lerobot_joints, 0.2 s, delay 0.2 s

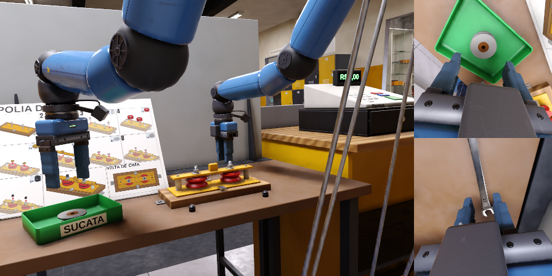R joints 13 31 54 0 -86 -89, 601 -332 52, 0 1 -100, 97 -23 0, 32. L joints -1 24 76 0 -100 23, 579 205 103, 0 0 -100, 37 -93 0, 70. Torso joints 764. Base. Camera -65 460 245, 68 -72 -12, -73 -68 -5
{"right_j1.pos": 12.7, "right_j2.pos": 31.2, "right_j3.pos": 54.5, "right_j4.pos": 0.4, "right_j5.pos": -85.8, "right_j6.pos": -89.2, "right_grip.pos": 34, "left_j1.pos": -1.2, "left_j2.pos": 23.9, "left_j3.pos": 75.6, "left_j4.pos": -0.1, "left_j5.pos": -99.7, "left_j6.pos": 22.6, "left_grip.pos": 74, "t1.pos": 763.8, "forward.pos": 0.0, "left.pos": 0.0, "turn_left.pos": 0.0}

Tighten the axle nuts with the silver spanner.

{"right_j1.pos": 12.7, "right_j2.pos": 31.3, "right_j3.pos": 53.7, "right_j4.pos": 0.4, "right_j5.pos": -85.0, "right_j6.pos": -89.2, "right_grip.pos": 34, "left_j1.pos": -1.2, "left_j2.pos": 23.9, "left_j3.pos": 75.6, "left_j4.pos": -0.1, "left_j5.pos": -99.7, "left_j6.pos": 22.6, "left_grip.pos": 74, "t1.pos": 763.8, "forward.pos": 0.1, "left.pos": -0.1, "turn_left.pos": 0.0}
